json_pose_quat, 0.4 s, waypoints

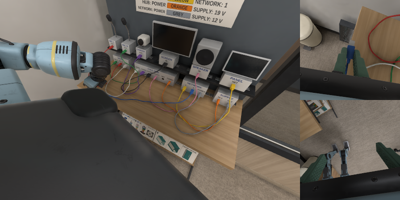R 433 -276 307, 0 0 -100, 0 -100 0, 110. L 294 585 68, -19 54 -82, 94 35 1, 15. Base. Head 44 50. Camera 175 54 510, 46 45 -77, 70 -71 0
{"right": {"position": [0.433, -0.276, 0.307], "rotation": [0.000, -1.000, 0.000, 0.000], "gripper": 0.110}, "left": {"position": [0.294, 0.585, 0.068], "rotation": [0.244, -0.545, -0.784, -0.173], "gripper": 0.015}, "base": [0.000, 0.000, 0.000], "head": [0.774, 0.873]}

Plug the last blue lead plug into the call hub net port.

{"right": {"position": [0.433, -0.276, 0.306]}, "left": {"position": [0.319, 0.512, 0.111], "rotation": [0.221, -0.641, -0.707, -0.204], "gripper": 0.000}, "head": [0.772, 0.873]}
